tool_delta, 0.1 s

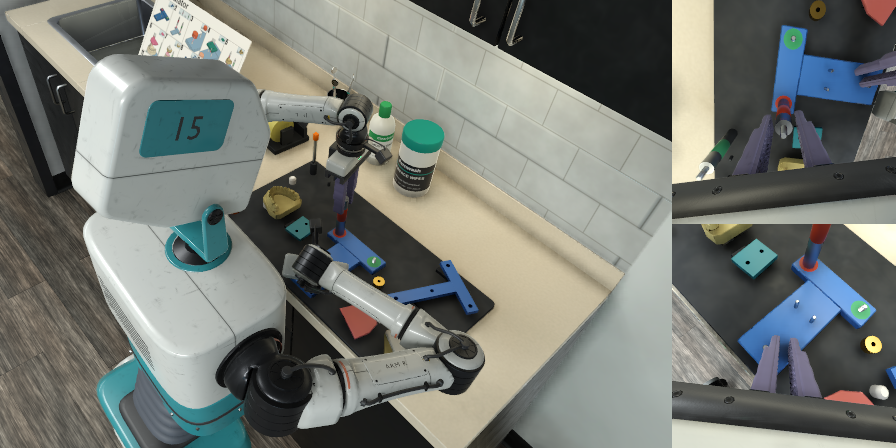R 50 1033 808, 8 83 55, 99 0 -15, 14. L 99 945 962, 0 100 0, -51 0 -86, 33. Base. Camera 1073, 6 73 69, 100 -9 0

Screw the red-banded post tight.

R496500507500499500500 L501499500500499448500 B500500500
